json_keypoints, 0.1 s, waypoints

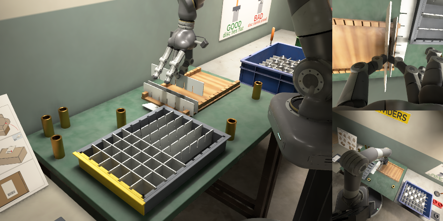R 454 -326 997, 9 11 -99, 61 78 14, 0, tips 0 -12 175, 30 106 171, 0 7 177, -30 106 171. Base. Camera 433 822 1501, 5 -86 -51, -100 -7 2
{"arm": {"points": [443.0, -338.7, 1115.6, 447.8, -333.9, 995.4, 459.9, -318.2, 998.1], "thumb": [0.0, -12.3, 174.7], "index": [30.3, 105.9, 170.9], "middle": [0.0, 6.8, 177.1], "ring": [-30.3, 106.1, 171.5]}, "base": [0.0, 0.0, 0.000]}

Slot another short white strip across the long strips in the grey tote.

{"arm": {"points": [452.6, -242.1, 1121.3, 456.8, -236.9, 1001.0, 468.9, -221.2, 1003.8], "thumb": [0.0, 7.8, 164.3], "index": [30.3, 98.2, 175.5], "middle": [0.0, -25.4, 157.7], "ring": [-30.3, 108.8, 169.6]}, "base": [1.2, 0.0, 0.000]}
